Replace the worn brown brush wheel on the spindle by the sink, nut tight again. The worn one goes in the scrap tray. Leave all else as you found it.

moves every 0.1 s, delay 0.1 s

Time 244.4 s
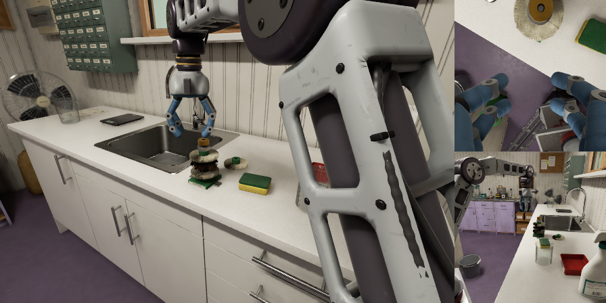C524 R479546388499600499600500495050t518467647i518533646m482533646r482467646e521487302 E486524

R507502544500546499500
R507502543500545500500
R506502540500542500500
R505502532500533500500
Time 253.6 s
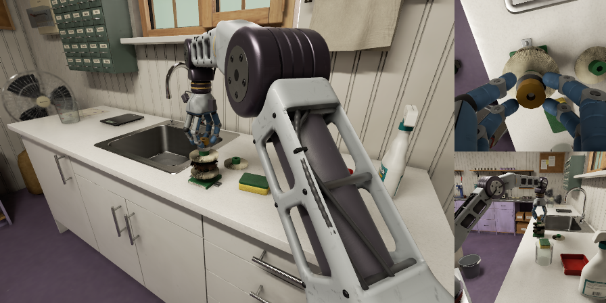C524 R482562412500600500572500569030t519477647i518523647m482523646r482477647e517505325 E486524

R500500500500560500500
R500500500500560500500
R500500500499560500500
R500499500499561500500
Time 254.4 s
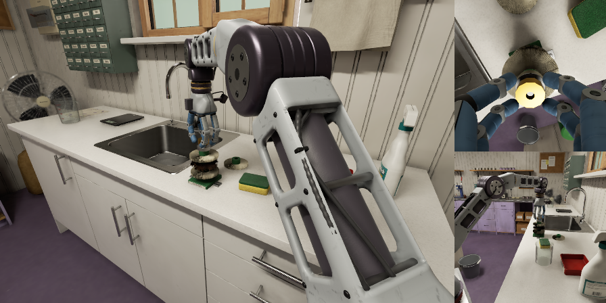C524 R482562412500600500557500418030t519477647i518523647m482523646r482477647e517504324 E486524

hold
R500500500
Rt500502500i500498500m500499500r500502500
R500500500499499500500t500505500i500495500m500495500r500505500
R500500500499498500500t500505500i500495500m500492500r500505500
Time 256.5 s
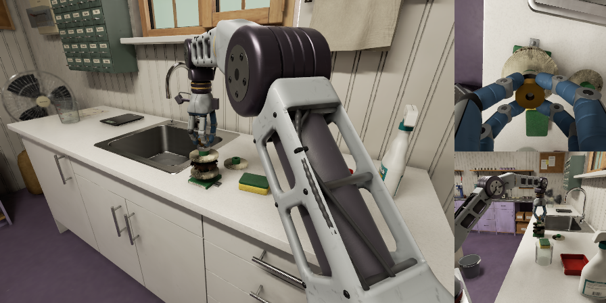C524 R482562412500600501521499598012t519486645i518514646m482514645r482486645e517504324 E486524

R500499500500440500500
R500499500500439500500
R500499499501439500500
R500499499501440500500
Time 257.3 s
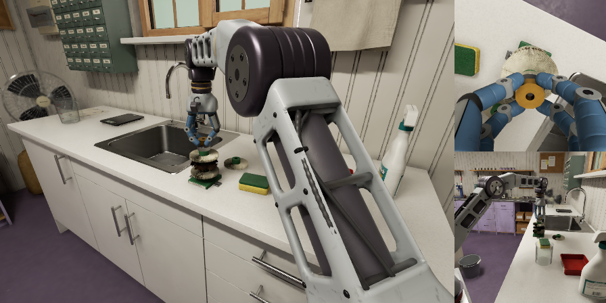C524 R482562412500600500400500500012t519486645i518514646m482514645r482487645e517505324 E486524

R500499499500439500500
R500499500501440500500
R500499500501440500500
R500499500501439500500
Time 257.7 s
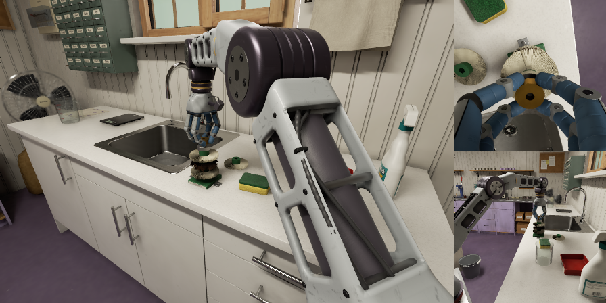C524 R482562412500600500438500422012t519486645i518514646m482514645r482486645e517505325 E486524

R500499500500439500500
R500499500500444500500
R500499500501465500500
R500499500501487500500
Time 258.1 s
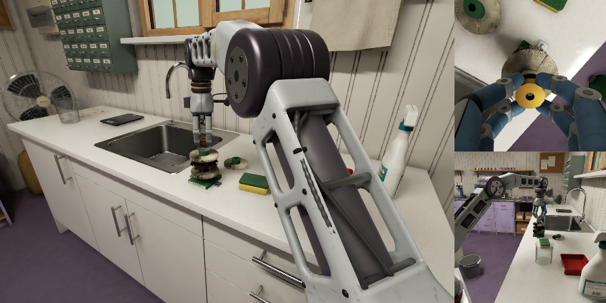C524 R482562412500600500516500401012t519486645i518514646m482514645r482487645e517505325 E486524

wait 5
R500498500
hold
hold
R500498500500503500500t499505498i500492497m500492497r500508497
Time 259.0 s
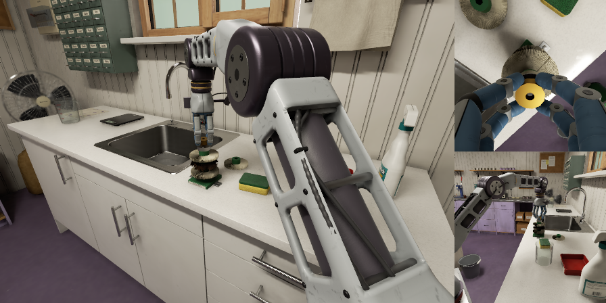C524 R482562412500600500520500402012t519486645i518514646m482514645r482487645e517505324 E486524

R500498500500506500500t499499500i500498499m500499499r500501499
R500498500500508500500t499493501i500506501m500506501r500493501
R500498500500513500500t500492501i500509501m500509501r500491501
R500499500499530500500t500493501i500509501m500509501r500491501
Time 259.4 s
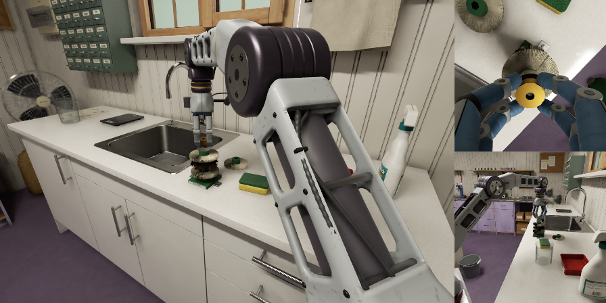C524 R482562412500600500511500401019t518481646i518517646m482517646r482483646e517505324 E486524

R500501500499547500500m500506501
R501501500499556500500t500499500i500502500m500502500r500498500
R501500500500559500500
R500501500500560500500i500499500m500499500
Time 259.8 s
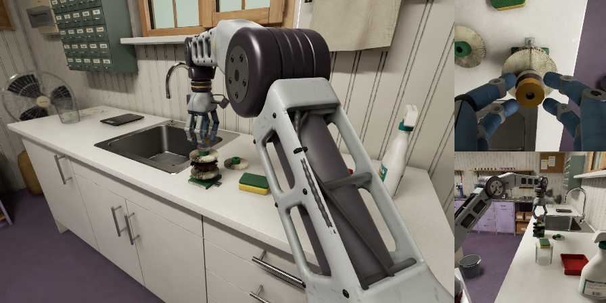C524 R482561412500600500444500417031t519477647i518524647m482524647r482476646e517505325 E486524

R499500500499561500500
R500500500499561500500
R500500500499560500500
R500500500500560500500
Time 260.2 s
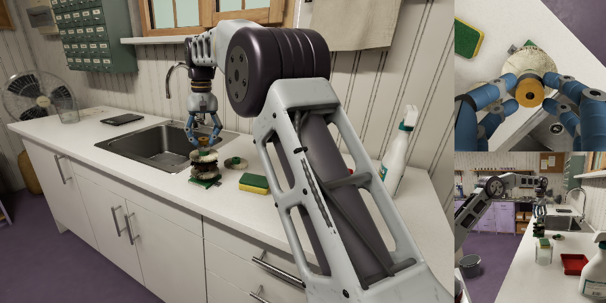C524 R482562412500600500400500492030t519477646i518523647m482523647r482477646e517505325 E486524

R500501500500560500500
R500500500499560500500
R500500500499560500500
R500500500500561500500
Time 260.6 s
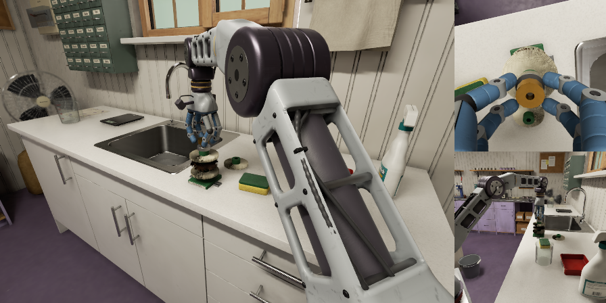C524 R482562412500600500431500572030t519477646i518523647m482523647r482477646e517505325 E486524

R500499500500561500500
R500500500499560500500
R500500500499560500500
R500500500500560500500
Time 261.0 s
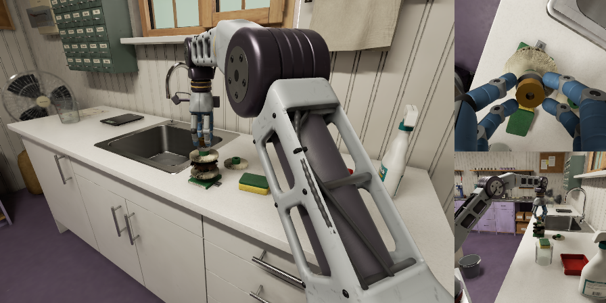C524 R482562412500600500514500599030t519477646i518523647m482523647r482477646e517505325 E486524

R500500500500560500500
R500500500500560500500
R500500500500561500500
R500500500499561500500
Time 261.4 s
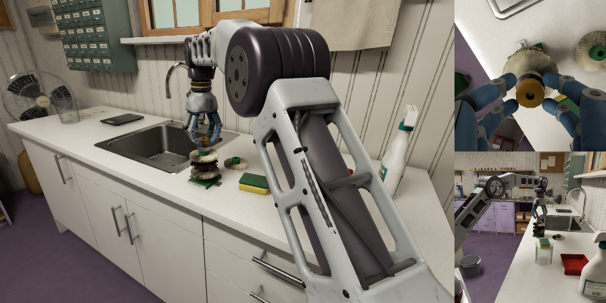C524 R482562412500600500586500551030t519477646i518523647m482523647r482477646e517505325 E486524

R500500500499560500500
R500501500500560500500
R500500500500560500500
R500500500499560500500
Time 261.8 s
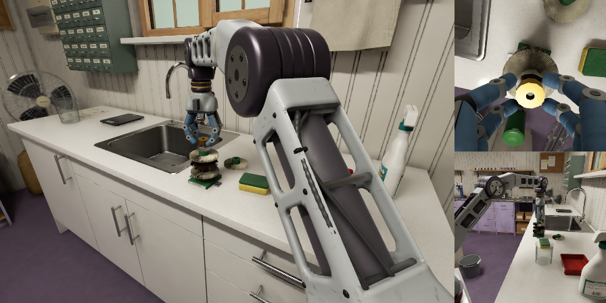C524 R482562412500600500594500465030t519477646i518523647m482523647r482477646e517505325 E486524

R500500500499556500500
R500500500500536500500
hold
R500500500500502500500
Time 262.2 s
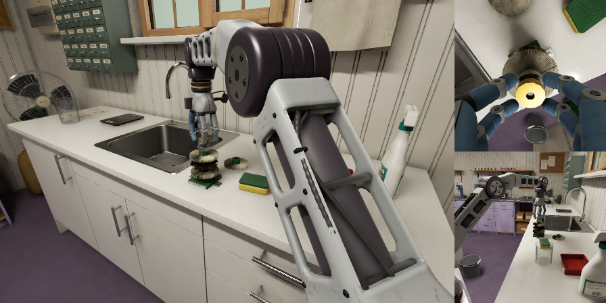C524 R482562412500600500553500415030t519477646i518523647m482523647r482477646e517505325 E486524

hold
Rt500501500i500498500m500498500r500501500
R500500500500499500500t500505500i500495500m500495500r500504500
R500500500500498500500i500495500m500495500r500508500
R500500500500496500500t500505500i500495500m500495500r500504500
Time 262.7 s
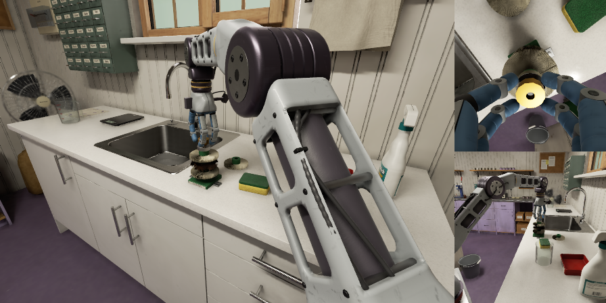C524 R482562412500600500553500416024t519480646i518520647m482520647r482479646e517505325 E486524

R500500500500495500500t500505500i500495500m500495500r500504500
R500500500500493500500t500505500i500495500m500496500r500504500
R500500500500487500500t500502499i500495498m500495498r500504499
R500500500500470500500t500505498i500491496m500491496r500509497
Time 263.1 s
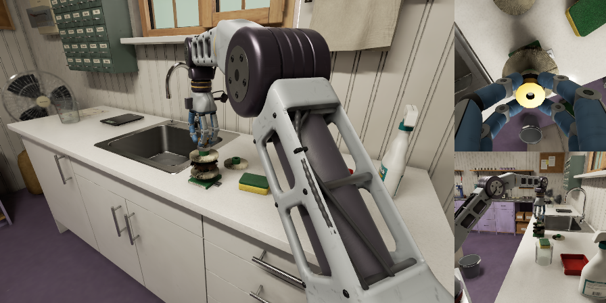C524 R482562412500600500561500421016t519485647i518516647m482516647r482484647e517505325 E486524

R500500500500453500500t500506497i500489495m500490495r500510496
R500499500501444500500t499504498i500493497m500493497r500506497
R500499500501441500500i500492497m500493497r500507497
R500499500501439500500t499504498i500491497m500491497r500508497
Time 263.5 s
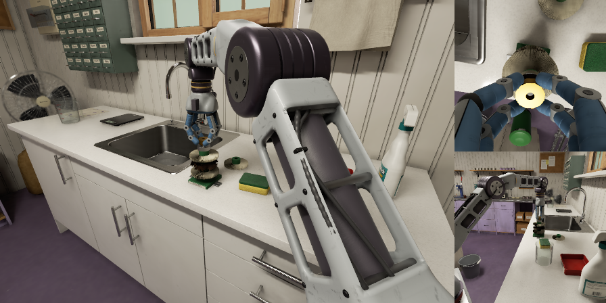C524 R482562412500600500598500479013t519485646i518514646m482514646r482486645e517505325 E486524

R500499500501439500500t500506498i500490496m500490496r500509497
R500499500500440500500i500489496m500489496r500510497
R500499500500440500500
R500499500501439500500r500510496
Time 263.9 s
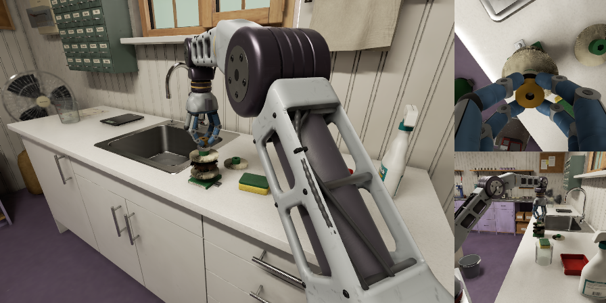C524 R482562412500600500578500563012t519486646i518514646m482514646r482486645e517505325 E486524

R500499500501439500500
R500499500500440500500
R500499500500440500500
R500499500500440500500
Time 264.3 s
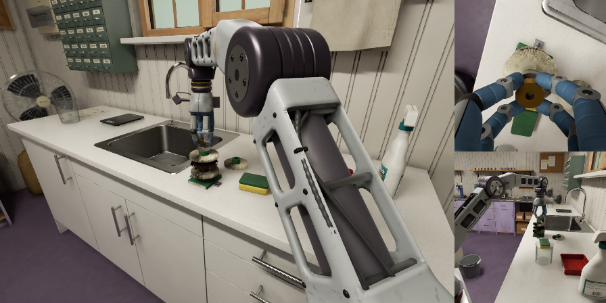C524 R482562412500600500499500600012t519486646i518514646m482513645r482486645e517505325 E486524

R500499500501439500500
R500499500501439500500
R500499500500440500500
R500499500500440500500
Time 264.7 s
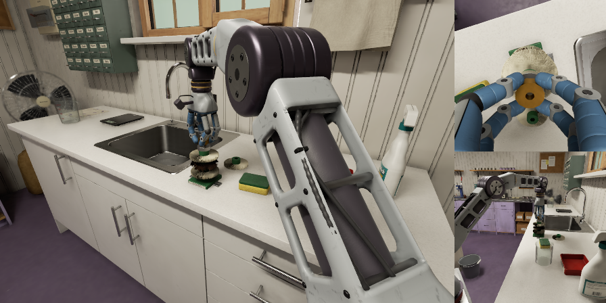C524 R482562412500600500421500562012t519486646i518514646m482513646r482486645e517504324 E486524

R500499500500440500500
R500499500501440500500
R500499500501439500500
R501499500500439500500
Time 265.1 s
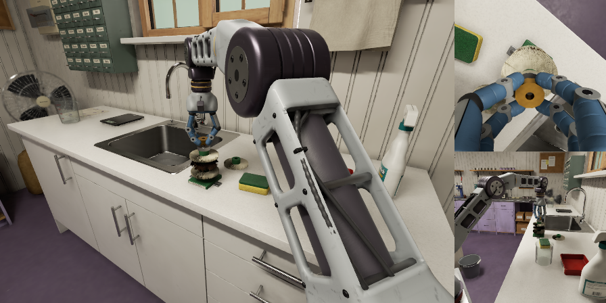C524 R482562412500600500403500477012t519486646i518514646m482513646r482486645e517505325 E486524

R501499500500440500500
R501499500501440500500
R500499500501439500500
R500499500500439500500
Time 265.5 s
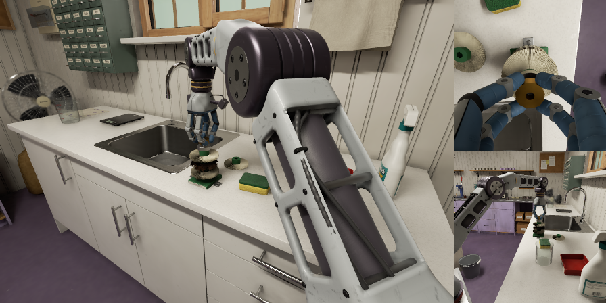C524 R482561412500600500457500410012t519486646i518514646m482513646r482486645e517505325 E486524

R500499500500444500500
R501499500501465500500
R501499500501487500500
hold
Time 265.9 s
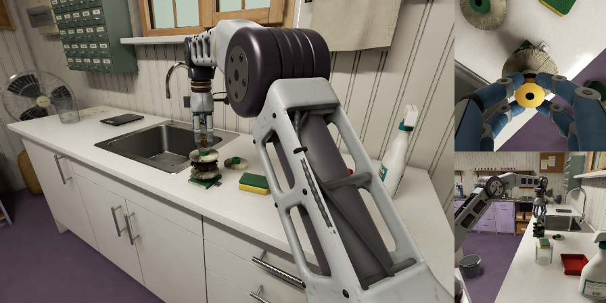C524 R482561412500600500520500402012t519486646i518514646m482513646r482486645e517505325 E486524

hold
R500499501500503500500i500490496
R500499501500506500500t499502498i500494497m500495497r500505498
R500499500500510500500t499496500i500503500m500503500r500497500
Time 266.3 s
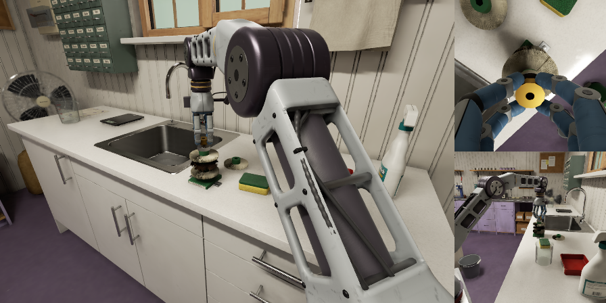C524 R482561412500600500519500402012t519486646i518514646m482514646r482487645e517505325 E486524

R501499500500515500500t499492501i500508501m500508501r500491501
R501499500500531501500t499492501i500509501m500509501r500490501
R500500500499547501500t500494501i500508501m500508501r500492501
R500500500499556500500t500498500i500503500m500504500r500497500
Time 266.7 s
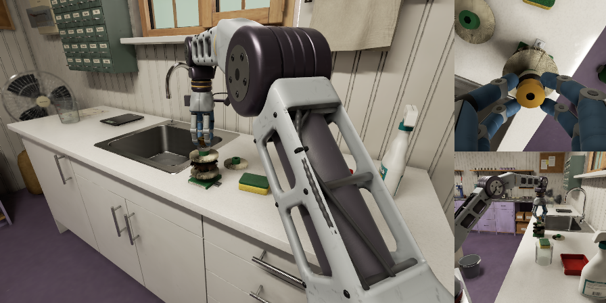C524 R482561412500600500484500401027t518478646i518521647m482521646r482478646e517504324 E486524

R500501500499559500500m500501500
R500500500499560500500r500501500
R500500500499561500500m500499500
R500500500499561500500
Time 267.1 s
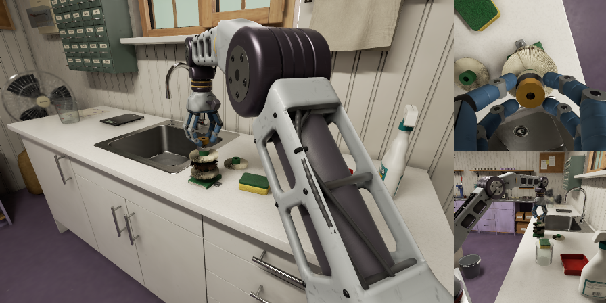C524 R482561412500600500414499449030t518477646i518523647m482524646r482477646e517505325 E486524

R500500500500560500500
R500501500500560500500
R500500500499560500500
R500500500499560500500
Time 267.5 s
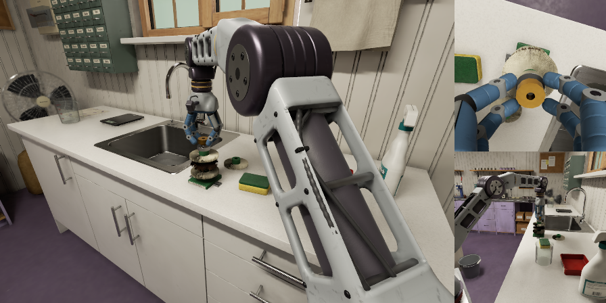C524 R482561412500600500407500536030t518477646i518523647m482523646r482477646e517504324 E486524

R500500500499560500500
R500499500499560500500
R500500500500561500500
R500500500500561500500
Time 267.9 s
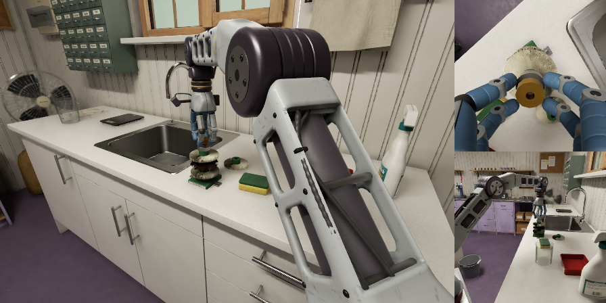C524 R482561412500600500469500595030t518477646i518523647m482523646r482477646e517505325 E486524

R500500500499560500500
R500501501499560500500
R500500500500560500500
R500500500500560500500
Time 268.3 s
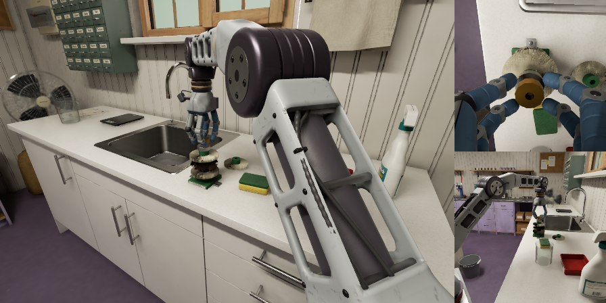C524 R482561412500600500555500583030t518477646i518523647m482523646r482477646e517505325 E486524

R500500500499560500500
R500500500499561500500
R500500500500561500500
R500500500500560500500
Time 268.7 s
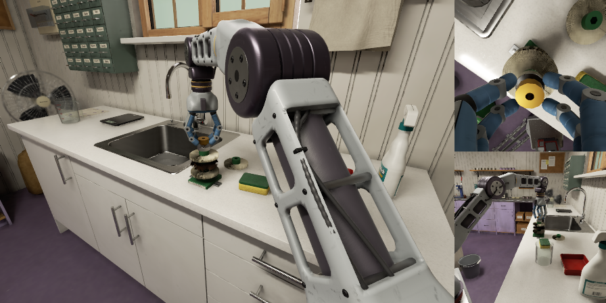C524 R482561412500600500600500508030t518477646i518523647m482523646r482477646e517505325 E486524

R500500500499560500500
R500500500499560500500
R500500500499556500500
R500500500500535500500
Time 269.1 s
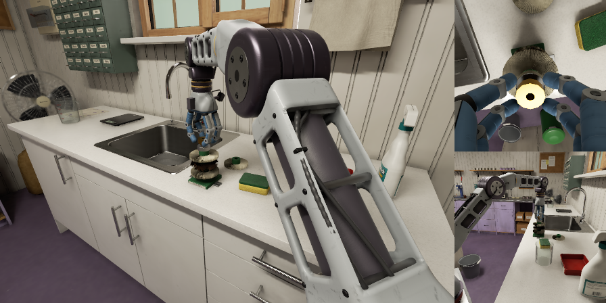C524 R482561412500600500570500428030t518477646i518523647m482523646r482477646e517505325 E486524

R500500500500513500500
hold
hold
hold
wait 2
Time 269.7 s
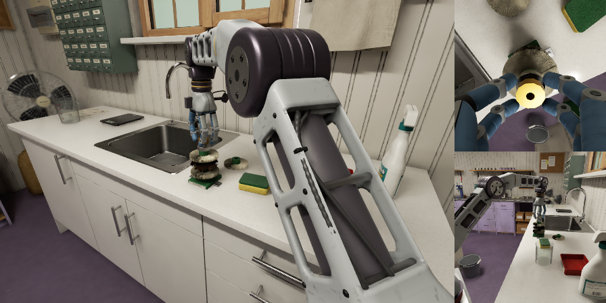C524 R482561412500600500553500415030t518477646i518523647m482523646r482477646e517505325 E486524

R500501500
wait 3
Rt500503500i500497500m500497500r500503500
R500500500500498500500t500506500i500495500m500495500r500506500
R500500500500496500500t500504500i500495500r500504500
